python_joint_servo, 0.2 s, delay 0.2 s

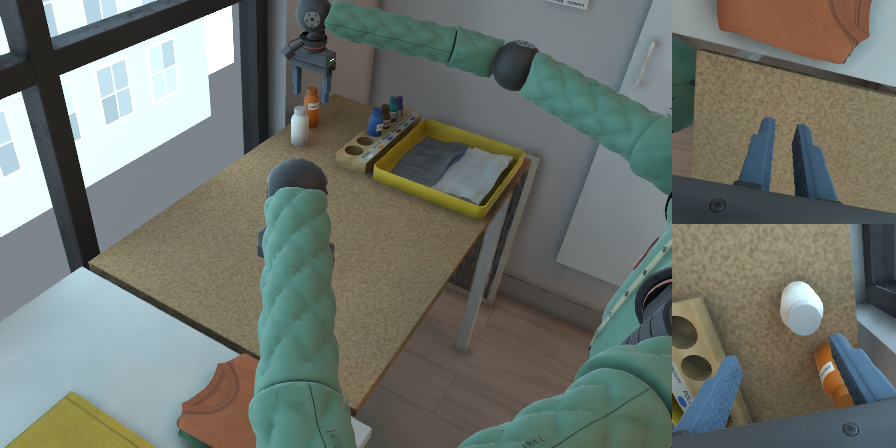R joints 91 32 -80 60 85 -99 117, 1013 -307 929, -1 0 -100, 100 0 -1, 74. L joints 105 69 -94 124 100 -94 -34, 618 345 951, 0 0 -100, 100 0 0, 16. Torso joints 511. Base. Camera 225 941 1661, 38 -69 -62, -85 -52 6
right.servo_j([1.582, 0.564, -1.402, 1.042, 1.490, -1.722, 2.040])
right.gripper.move(0.074)
left.servo_j([1.830, 1.198, -1.647, 2.162, 1.737, -1.648, -0.598])
left.gripper.move(0.016)
torso.move(0.511)
base.move(0.000, 0.000, 0.000)

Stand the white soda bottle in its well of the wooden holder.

right.servo_j([1.584, 0.509, -1.401, 0.960, 1.475, -1.715, 2.012])
left.servo_j([1.831, 1.198, -1.646, 2.163, 1.737, -1.649, -0.597])
